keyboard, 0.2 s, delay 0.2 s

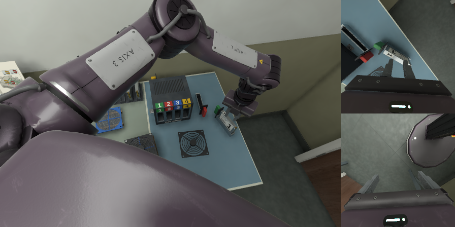R 327 732 -233, 0 100 0, -88 0 48, 110. L 254 598 335, 0 100 0, 82 0 -57, 28. Base. Head 29 60. Camera 1502, 0 87 50, 100 0 0

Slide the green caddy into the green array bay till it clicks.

L> r3 e20
